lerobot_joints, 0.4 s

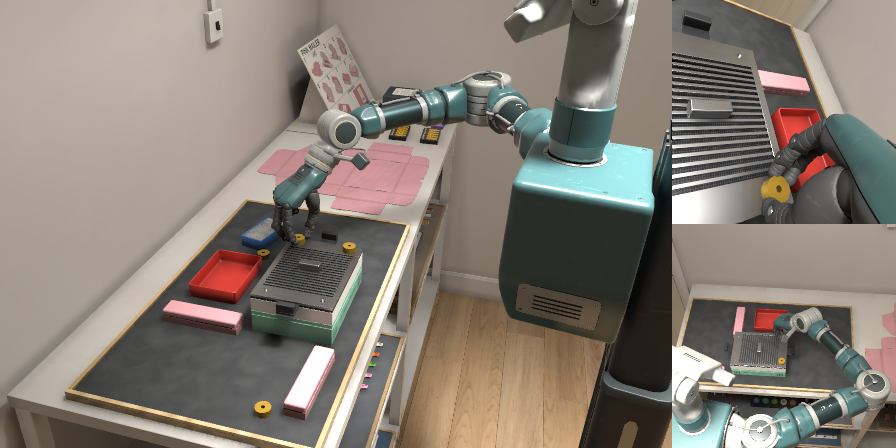R joints 89 58 -95 105 97 -49 -15, 533 -135 112, -1 -1 -100, 53 85 -1, 18, tips 16 29 124, 24 61 126, 6 62 125, -10 41 58, -21 41 53. Torso joints 649. Base. Camera 20 855 743, 35 -81 -48, -91 -41 2
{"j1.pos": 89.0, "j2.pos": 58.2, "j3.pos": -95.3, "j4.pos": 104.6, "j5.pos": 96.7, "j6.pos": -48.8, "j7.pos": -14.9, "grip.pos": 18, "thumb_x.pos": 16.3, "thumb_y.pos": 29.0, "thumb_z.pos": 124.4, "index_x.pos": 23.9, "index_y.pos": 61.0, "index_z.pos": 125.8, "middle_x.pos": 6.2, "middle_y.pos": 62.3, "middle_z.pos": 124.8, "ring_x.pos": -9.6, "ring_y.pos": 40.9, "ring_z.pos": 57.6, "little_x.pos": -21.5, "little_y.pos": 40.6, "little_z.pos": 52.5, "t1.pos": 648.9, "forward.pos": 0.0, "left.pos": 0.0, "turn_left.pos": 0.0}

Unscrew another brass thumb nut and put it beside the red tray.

{"j1.pos": 89.9, "j2.pos": 49.2, "j3.pos": -96.5, "j4.pos": 86.9, "j5.pos": 124.5, "j6.pos": -68.0, "j7.pos": -68.9, "grip.pos": 3, "thumb_x.pos": 14.6, "thumb_y.pos": 42.0, "thumb_z.pos": 120.4, "index_x.pos": 22.8, "index_y.pos": 51.8, "index_z.pos": 122.8, "middle_x.pos": 6.2, "middle_y.pos": 57.4, "middle_z.pos": 122.8, "ring_x.pos": -10.6, "ring_y.pos": 41.7, "ring_z.pos": 56.7, "little_x.pos": -21.4, "little_y.pos": 41.5, "little_z.pos": 50.7, "t1.pos": 649.3, "forward.pos": 0.0, "left.pos": 0.0, "turn_left.pos": 0.0}
